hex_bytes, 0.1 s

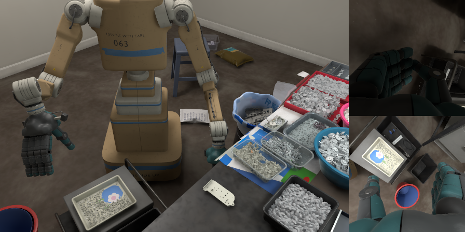R -449 767 703, 23 91 -34, -24 -29 -93, 156, tips 0 -96 181, 43 93 184, 14 93 184, -14 93 184, -43 93 184. L 221 1081 827, 8 90 -43, -53 -32 -78, 0, tips 0 22 181, 43 5 172, 14 5 172, -14 5 172, -43 5 172. Camera 1457, 0 63 78, 100 0 0

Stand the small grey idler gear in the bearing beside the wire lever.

8008008008008008000008008008008008008008008008008008008008008008007E188B6FF81B80F832FF9800800800800800800800800800800800800800800800
